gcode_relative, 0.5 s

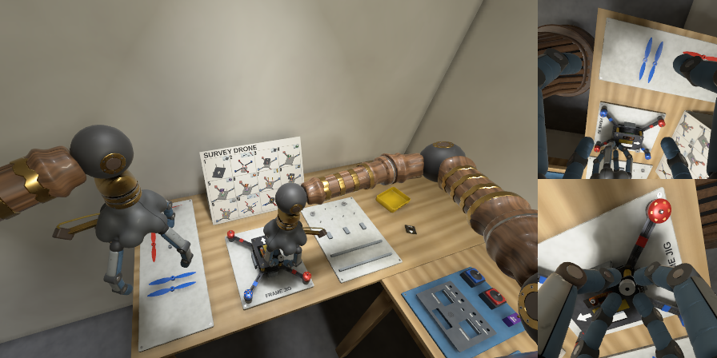R 517 -60 88, 0 0 -100, -39 92 0, 29, tips 0 -24 179, 25 0 179, 0 24 178, -25 0 179. L 495 293 320, 0 0 -100, 54 84 0, 150, tips 0 85 179, 85 0 179, 0 -85 179, -85 0 179. Base. Camera 116 170 852, 68 -28 -68, -33 -94 6

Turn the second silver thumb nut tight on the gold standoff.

T1 G91 G1 X0.1 Y0.4 Z0.1 A-0.2 B0.1 C53.8 S29.9
T2 G91 G1 X0.0 Y0.0 Z0.0 A0.0 B0.0 C0.0 S150.0
